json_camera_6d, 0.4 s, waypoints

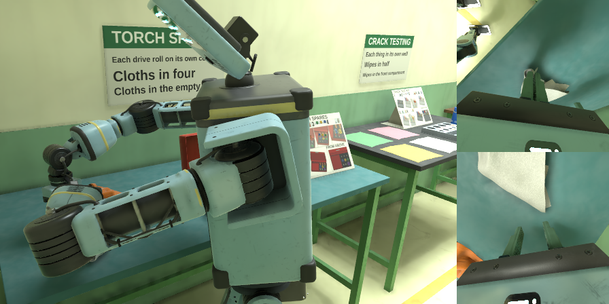R -520 214 1173, 2 96 28, -48 25 -84, 41. L -397 287 1034, -18 80 58, -94 -32 15, 2. Base. Camera 665, 4 -95 -32
{"right": {"position": [-0.520, 0.214, 1.173], "rotation": [0.875, 0.115, -0.471, -0.484, 0.254, -0.838], "gripper": 0.041}, "left": {"position": [-0.397, 0.287, 1.034], "rotation": [-0.305, 0.511, -0.804, -0.935, -0.319, 0.152], "gripper": 0.002}, "base": [0.000, 0.000, 0.000]}

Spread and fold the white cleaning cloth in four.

{"right": {"position": [-0.516, 0.223, 1.166], "rotation": [0.718, 0.115, -0.686, -0.694, 0.195, -0.693], "gripper": 0.041}, "left": {"position": [-0.395, 0.285, 1.034], "rotation": [-0.345, 0.548, -0.762, -0.909, -0.399, 0.124], "gripper": 0.000}, "base": [0.000, 0.000, 0.000]}
